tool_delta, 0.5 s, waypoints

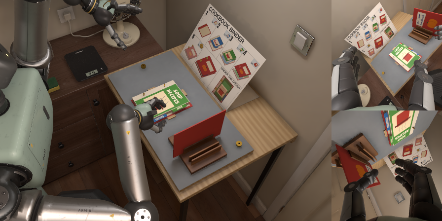R -21 979 700, 54 64 55, -30 -46 83, 39, tips 0 -29 145, 23 28 146, 0 28 146, -23 28 146. L -137 795 965, 75 66 4, -29 38 -88, 126, tips 0 76 145, 23 -74 147, 0 -74 147, -23 -74 147. Base. Camera 1195, 0 81 59, 100 0 0

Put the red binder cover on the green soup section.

R419437450521489449501t500500500i500500500m500500500r500500500 L500501500 B500500500
